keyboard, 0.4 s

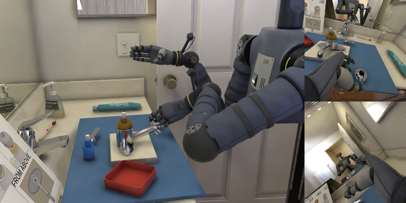R -32 163 1097, -60 5 -80, -77 -30 56, 96, tips 15 -12 123, 21 106 124, 4 106 125, -13 107 122, -28 104 102. L 31 387 1002, -36 67 65, 87 0 49, 48, tips 15 -4 124, 15 -90 125, 6 -43 74, -10 -40 65, -21 -39 59. Base. Camera 453, 0 31 95, 100 1 0

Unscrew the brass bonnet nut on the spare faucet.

L> d1 r2 s1 x1 middle 0 0 1
